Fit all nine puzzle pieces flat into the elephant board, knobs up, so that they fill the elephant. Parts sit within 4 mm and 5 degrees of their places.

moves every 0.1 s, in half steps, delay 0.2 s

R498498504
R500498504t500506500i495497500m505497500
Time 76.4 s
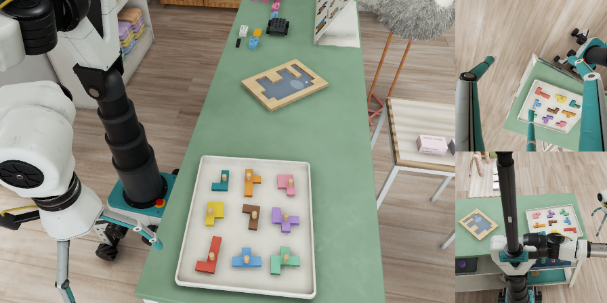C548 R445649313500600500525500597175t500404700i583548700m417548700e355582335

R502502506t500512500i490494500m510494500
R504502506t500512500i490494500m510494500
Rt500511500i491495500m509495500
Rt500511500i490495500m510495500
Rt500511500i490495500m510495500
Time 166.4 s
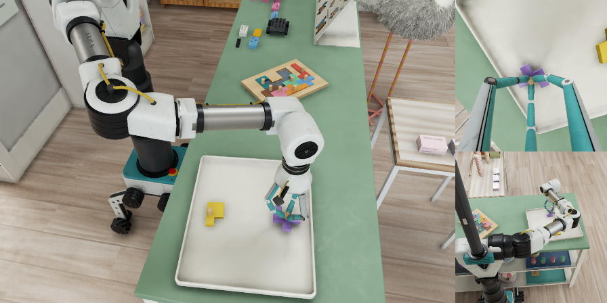C548 R536701367500600500451500587007t500490697i508505698m491505698e445612376

R498458502
hold
hold
hold
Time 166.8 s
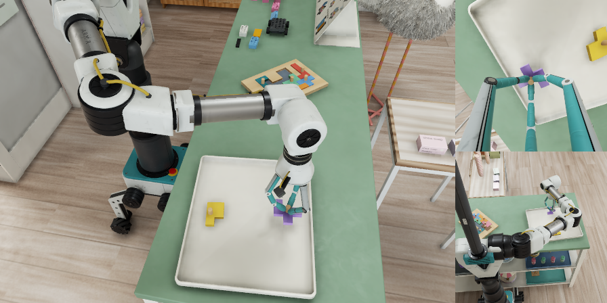C548 R536693367500600500451500587007t500490697i508505698m491505698e444608375

hold
hold
R499490520
R500482538500496500500
R502472572500492500500
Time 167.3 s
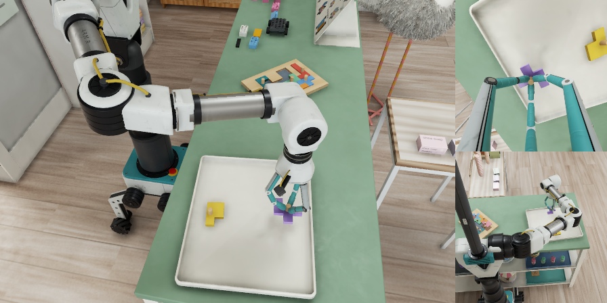C548 R536693367500600500451500587007t500490697i508505698m491505698e444608375

R504464602500488500500
R506464635500484500500
R506468657500480500500e521498509
R506478671500478500500e535502516
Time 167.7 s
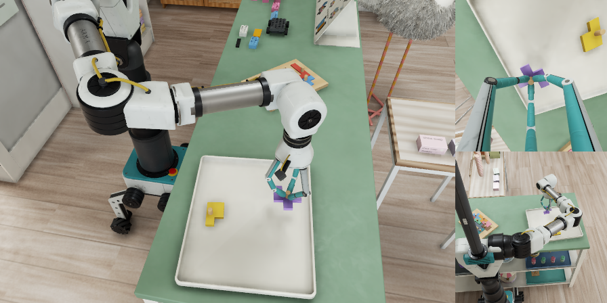C548 R537689378500600500447500585007t500490697i508505698m491505698e444608375

R505486677500476500500e545506523
R505492681500476500500e554510529
R505496683500476502500
R505498683502474502500
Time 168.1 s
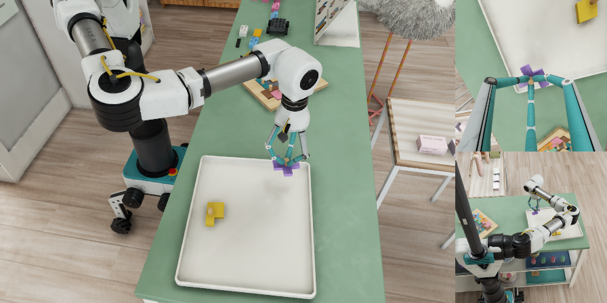C548 R538686403500600499438501578007t500490697i508505698m491505698e449608377

R507496681502474500500
R505496681502474500500
R505498681502476500500
R505498681502476500500e582518573
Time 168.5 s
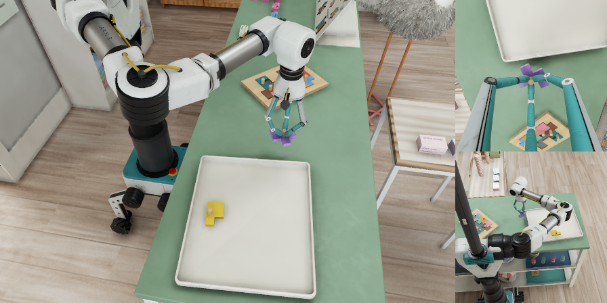C548 R539686431500600500428500569007t500490697i508505698m491505698e459610383

R507498681500476500500e585514583
R507496681500476500500e585508589
R507496681500476500500
R507498681500476498500
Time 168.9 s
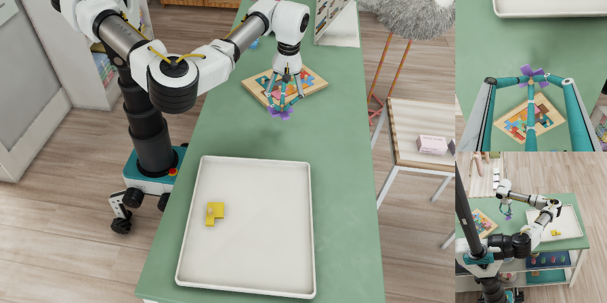C548 R541686458500600500419500559007t500490697i508505698m491505698e472613394

R507500681500476498500
R507504681500478498500
R505512677502482500500t500516494i475487488m525486488
R504530661502488500500
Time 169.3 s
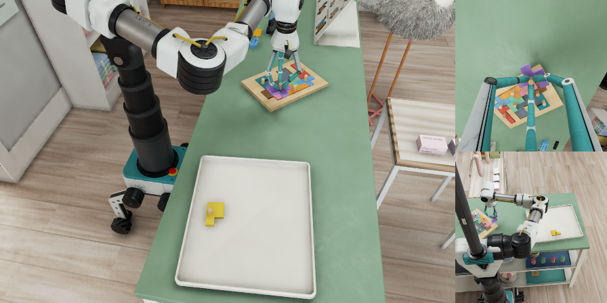C548 R542686486500600500413500549007t500490697i508505698m491505698e485615411

R502544636502492500500
R500554592
R499554552
R499544522500498498500
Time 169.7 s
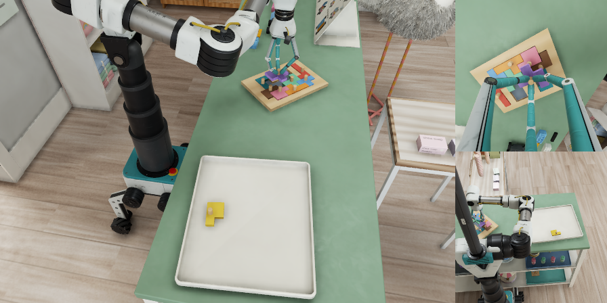C548 R543691510499600500409499542007t500490698i508505698m491505698e494618430

R500528506
R498516504
hold
R498504502
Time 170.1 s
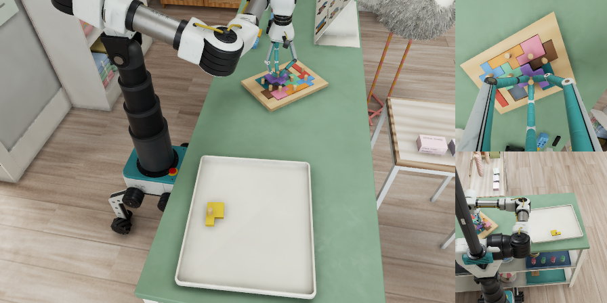C548 R543698514500600500409500541007t500490698i508505698m491505698e495622436

hold
hold
hold
hold
hold
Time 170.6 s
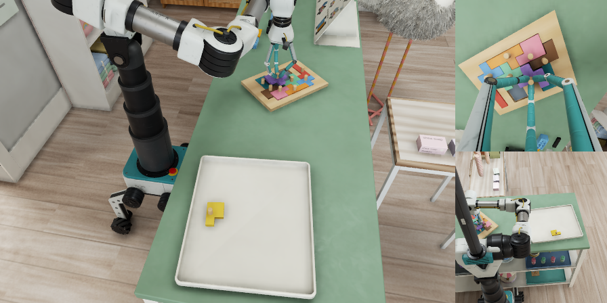C548 R543699514500600500409500541007t500490698i508505698m491505698e494623436

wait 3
R500502502
R500508502498502500500
R500512502
R498514502
R498516502
R498516502
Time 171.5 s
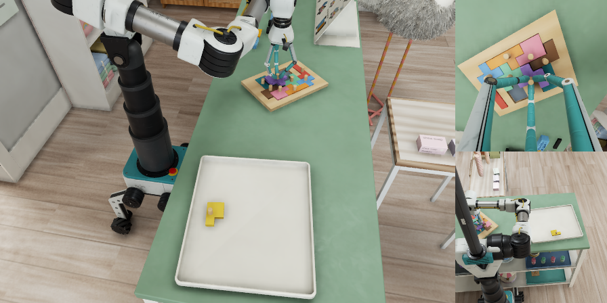C548 R543700514500600500409500542007t500490698i508505698m491505698e494623436

R498514502
R498512502
R496508502
R498506502
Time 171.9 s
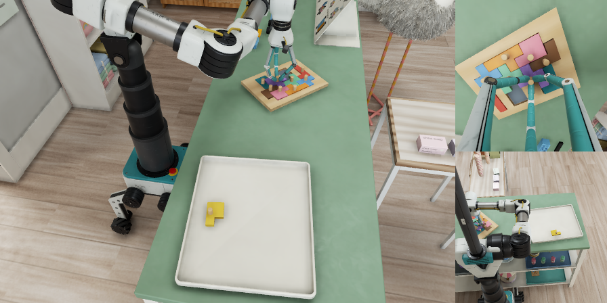C548 R543702514500600499409500542007t500490698i508505698m491505698e494624437

R498502502
hold
hold
Rt500508498i487494495m513493495
